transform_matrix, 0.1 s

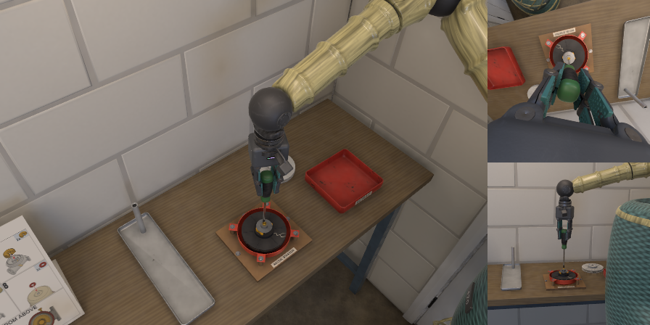R 678 -84 252, -1 0 -100, 82 57 0, 27. Base. Camera 463 503 1042, 28 -59 -76, -91 -42 0
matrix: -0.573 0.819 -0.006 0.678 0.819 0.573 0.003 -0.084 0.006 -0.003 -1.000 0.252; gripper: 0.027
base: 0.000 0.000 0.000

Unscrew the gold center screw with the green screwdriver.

matrix: -0.139 0.990 -0.006 0.679 0.990 0.139 -0.003 -0.083 -0.002 -0.006 -1.000 0.253; gripper: 0.017
